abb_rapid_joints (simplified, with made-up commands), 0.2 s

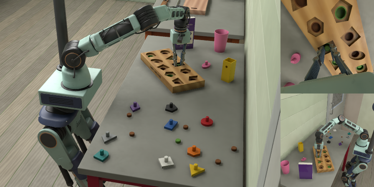R joints -13 60 61 75 -52 74 -38, 451 422 959, 0 0 -100, -92 -38 0, 21. Torso joints 378. Base. Camera 677 -1547 1949, -19 84 -52, 98 22 1
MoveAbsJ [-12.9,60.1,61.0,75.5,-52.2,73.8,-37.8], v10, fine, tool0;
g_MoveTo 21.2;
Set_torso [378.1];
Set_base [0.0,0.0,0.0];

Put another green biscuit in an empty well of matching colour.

MoveAbsJ [-12.9,60.2,60.8,75.6,-52.3,73.6,-37.8], v20, fine, tool0;
g_MoveTo 19.4;
Set_base [-0.1,0.0,0.0];
